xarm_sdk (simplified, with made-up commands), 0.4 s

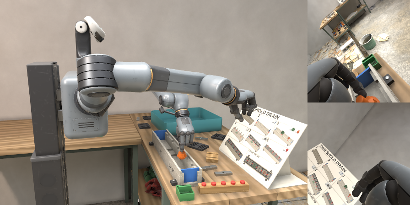R 589 -343 328, 45 21 -87, 79 36 50, 19, tips 17 29 124, 25 65 125, 6 64 124, -13 40 67. L 451 -117 127, 0 -2 -100, 4 100 -2, 3, tips 16 -31 123, 24 -56 125, 6 -45 63, -14 -43 56. Base. Camera 56 -1111 565, 25 94 -21, 97 -25 0
right.set_servo_cartesian([589.2, -342.8, 328.4, 150.0, -0.1, 114.8])
right.set_gripper_position(164)
right.move_thumb(16.7, 29.1, 123.8)
right.move_index(25.1, 64.5, 124.5)
right.move_middle(5.6, 63.8, 124.4)
right.move_ring(-13.1, 40.4, 66.5)
left.set_servo_cartesian([451.1, -116.7, 127.0, -178.8, 0.1, 177.5])
left.set_gripper_position(24)
left.move_thumb(16.0, -31.4, 122.8)
left.move_index(24.3, -56.3, 124.7)
left.move_middle(5.6, -45.0, 63.0)
left.move_ring(-13.5, -42.6, 56.4)
base.move(0.0, 0.0, 0.0)

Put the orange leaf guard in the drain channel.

right.set_servo_cartesian([589.2, -343.0, 328.3, 150.0, -0.1, 114.8])
right.set_gripper_position(166)
right.move_thumb(16.7, 28.7, 123.8)
right.move_index(25.3, 63.9, 124.9)
right.move_middle(5.6, 63.0, 124.3)
right.move_ring(-13.3, 40.3, 66.2)
left.set_servo_cartesian([451.4, -116.9, 117.2, -178.8, 0.1, 177.6])
left.set_gripper_position(2)
left.move_thumb(20.9, -46.4, 118.0)
left.move_index(23.3, -41.5, 118.6)
left.move_middle(5.6, -45.0, 62.9)
left.move_ring(-13.4, -42.6, 56.3)
